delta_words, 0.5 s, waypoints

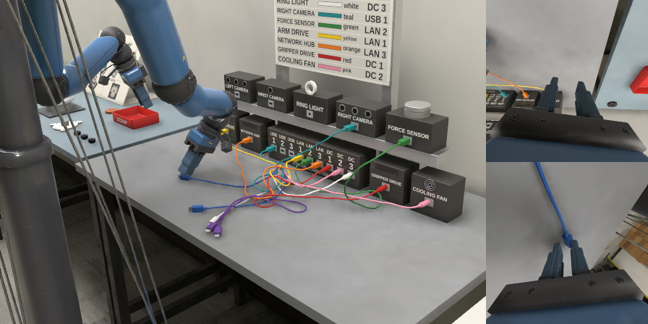R -197 626 1504, -54 83 -10, -45 -39 -80, 19. L -336 479 1726, 31 94 16, -45 0 89, 34. Base. Camera 654, -2 38 93, 100 5 0

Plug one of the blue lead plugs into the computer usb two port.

R left 6 down 4 near 11 tipaway 1 close 1 L up 1 tipaway 0 B500500500
